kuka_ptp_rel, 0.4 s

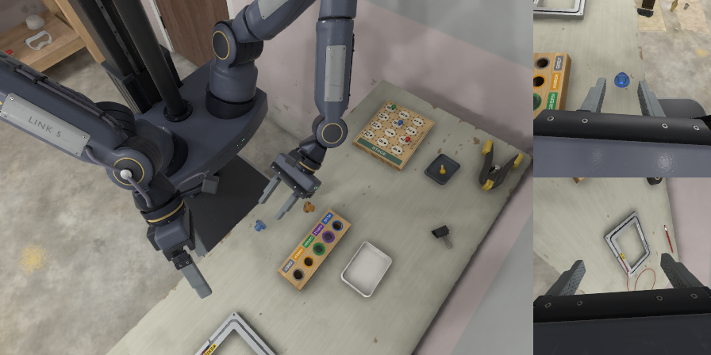R joints -58 0 -50 130 -71 34 171, 433 -258 175, 60 -18 -78, 71 -34 62, 110. L joints -2 43 11 110 48 35 54, 411 -52 66, -7 -79 -61, -100 9 0, 46. Torso joints 455. Camera 626 -242 722, -37 32 -87, 73 68 -6

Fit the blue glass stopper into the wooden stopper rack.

R: PTP_REL {A1 0.13, A2 0.16, A3 -0.09, A4 0.02, A5 -0.08, A6 -0.27, A7 0.05}
L: PTP_REL {A1 0.15, A2 1.66, A3 0.61, A4 -0.15, A5 0.72, A6 -1.43, A7 -1.15}
